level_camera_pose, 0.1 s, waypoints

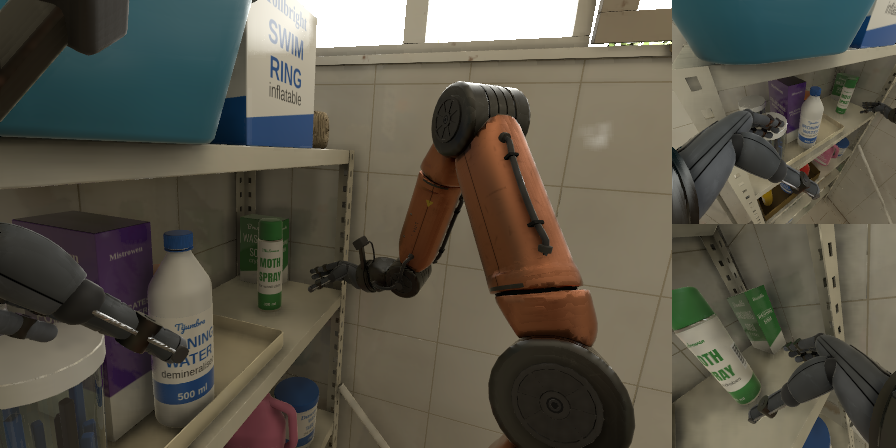R -34 282 728, -93 38 -2, -1 2 100, 81, tips 13 -10 103, 18 89 104, 3 90 105, -11 90 102. L -119 99 182, 40 66 64, 85 -1 -52, 81, tips 13 10 103, 18 -89 104, 3 -89 105, -11 -90 102. Camera 351, 1 21 98, 100 -5 0
R492570432407538498499502600081t500500500i500500500m500500500r500500500 L470525295540566564585499448081t500500500i500500500m500500500r500500500

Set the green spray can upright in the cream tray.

R482573432408538506507502600081
